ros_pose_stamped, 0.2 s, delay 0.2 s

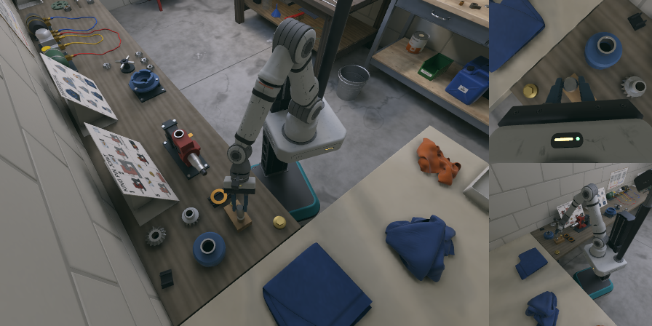R 371 -385 164, 51 -19 -84, -34 -94 0, 31. Base. Camera 749 -462 1059, -53 14 -84, 29 96 -2
pose: {position: {x: 0.3712, y: -0.3846, z: 0.1643}, orientation: {x: 0.944, y: -0.168, z: 0.281, w: 0.048}}
gripper: {position: 0.0307}
base: {forward: 0.0000, left: 0.0000, turn_left: 0.000}

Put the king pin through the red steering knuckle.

pose: {position: {x: 0.3711, y: -0.3845, z: 0.1717}, orientation: {x: 0.944, y: -0.168, z: 0.281, w: 0.048}}
gripper: {position: 0.0180}
